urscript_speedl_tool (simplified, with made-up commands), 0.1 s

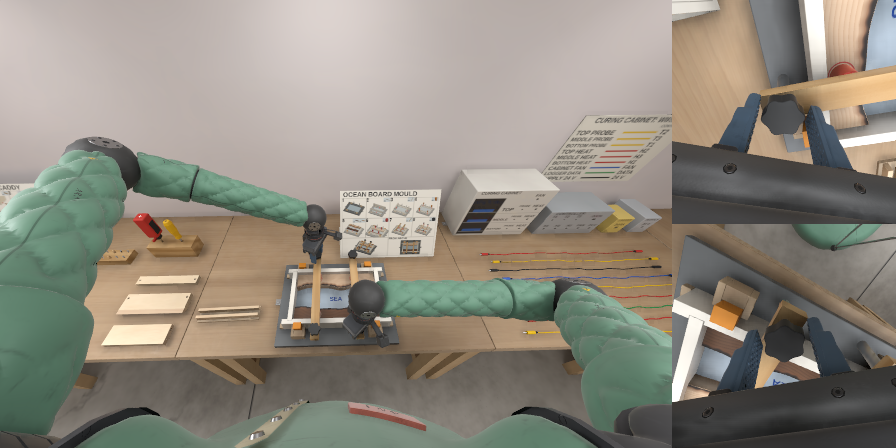R 74 725 246, 0 100 1, -74 1 -68, 46. L -76 725 523, 0 100 0, -39 0 -92, 46. Base. Head 0 46. Camera 836, 0 72 69, 100 0 0

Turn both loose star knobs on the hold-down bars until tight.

right: speedl(in_tool([0.007, -0.001, 0.003, 0.00, 0.00, -2.02]), a=5)
right: rq_move(149)
left: speedl(in_tool([0.005, 0.004, -0.005, -0.02, 0.02, -2.08]), a=5)
left: rq_move(149)
set_base([0.000, 0.000, 0.00])
set_head([0.00, 0.00])
